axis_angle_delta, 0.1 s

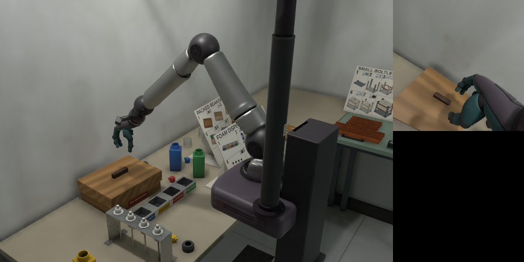R 669 61 248, 1 1 -100, 100 0 1, 50, tips 15 14 124, 24 79 125, 6 79 125, -10 40 66, -22 39 59. Base. Camera -519 1003 1026, 59 -69 -43, -76 -65 0

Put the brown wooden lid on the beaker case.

position: -4.1 -0.3 1.5; rotation: 0.09 1.00 0.02 0.3; thumb: 0.0 0.1 0.0; index: 0.0 0.0 0.0; ring: 0.0 0.0 0.0; little: 0.0 0.0 0.0
base: 0.0 0.0 0.0
